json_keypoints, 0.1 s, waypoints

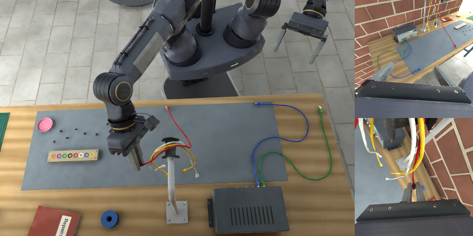R 567 -449 241, 57 -4 -82, 63 -62 47, 10. L 374 138 208, 57 -62 -54, -79 -60 -13, 110. Base. Camera 789 -389 939, -41 11 -91, 33 94 -3
{"right": {"points": [498.9, -443.6, 339.0, 558.1, -439.7, 233.7, 576.6, -458.2, 247.6]}, "left": {"points": [305.8, 212.5, 273.3, 322.5, 98.3, 200.3, 424.7, 176.9, 216.6]}, "base": [0.0, 0.0, 0.000]}

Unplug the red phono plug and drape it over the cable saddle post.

{"right": {"points": [496.7, -460.1, 209.3, 561.7, -439.0, 110.2, 574.3, -452.8, 117.5]}, "left": {"points": [305.5, 212.9, 273.2, 322.3, 98.7, 200.3, 424.5, 177.3, 216.7]}, "base": [0.3, 0.1, 0.000]}
